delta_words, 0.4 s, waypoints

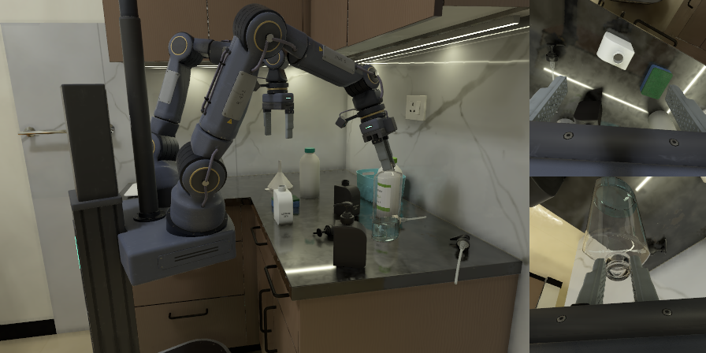R 312 181 887, 29 94 -18, 54 -1 84, 26. L 39 116 1110, 0 100 0, -51 0 86, 110. Base. Camera 411, -1 22 97, 100 3 0

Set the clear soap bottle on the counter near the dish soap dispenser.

R left 105 up 16 away 20 ccw 34 close 26 L left 1 tipaway 0 B500500500
